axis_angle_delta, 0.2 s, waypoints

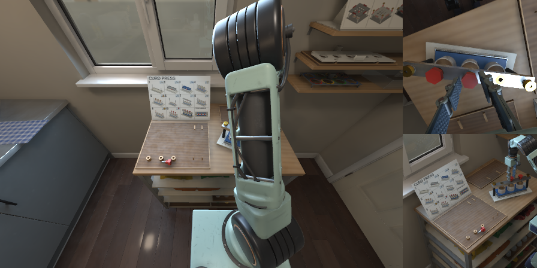R 481 -125 1048, 0 0 -100, 7 100 0, 41. Base. Camera -2 136 1561, 65 0 -76, 1 -100 0

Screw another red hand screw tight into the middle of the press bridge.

position: 0.0 0.0 0.0; rotation: -0.02 -0.07 1.00 0.9; gripper: 4.5
base: 0.0 0.0 0.0
